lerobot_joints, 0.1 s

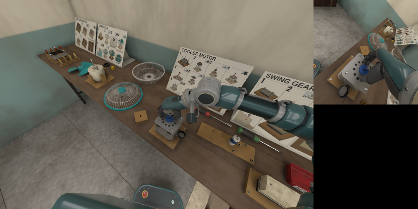R joints 84 46 -86 123 86 -55 1, 416 16 137, -1 1 -100, 25 97 1, 40, tips 16 19 125, 24 74 125, 6 74 125, -10 41 63, -21 39 57. Torso joints 645. Base. Camera 129 13 563, 63 13 -76, 20 -98 0
{"j1.pos": 84.1, "j2.pos": 45.8, "j3.pos": -85.7, "j4.pos": 122.7, "j5.pos": 86.3, "j6.pos": -55.0, "j7.pos": 1.1, "grip.pos": 42, "thumb_x.pos": 15.8, "thumb_y.pos": 18.5, "thumb_z.pos": 124.6, "index_x.pos": 24.0, "index_y.pos": 73.7, "index_z.pos": 125.4, "middle_x.pos": 6.4, "middle_y.pos": 74.0, "middle_z.pos": 125.4, "ring_x.pos": -10.2, "ring_y.pos": 40.6, "ring_z.pos": 62.9, "little_x.pos": -21.5, "little_y.pos": 39.5, "little_z.pos": 56.6, "t1.pos": 644.9, "forward.pos": 0.0, "left.pos": 0.0, "turn_left.pos": 0.0}

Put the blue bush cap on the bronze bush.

{"j1.pos": 84.2, "j2.pos": 45.8, "j3.pos": -85.6, "j4.pos": 122.7, "j5.pos": 86.4, "j6.pos": -55.0, "j7.pos": 1.1, "grip.pos": 42, "thumb_x.pos": 15.7, "thumb_y.pos": 19.1, "thumb_z.pos": 124.6, "index_x.pos": 24.0, "index_y.pos": 73.8, "index_z.pos": 125.4, "middle_x.pos": 6.4, "middle_y.pos": 74.5, "middle_z.pos": 125.4, "ring_x.pos": -10.2, "ring_y.pos": 40.6, "ring_z.pos": 64.8, "little_x.pos": -21.5, "little_y.pos": 39.4, "little_z.pos": 58.2, "t1.pos": 645.0, "forward.pos": -0.1, "left.pos": -0.2, "turn_left.pos": 0.0}
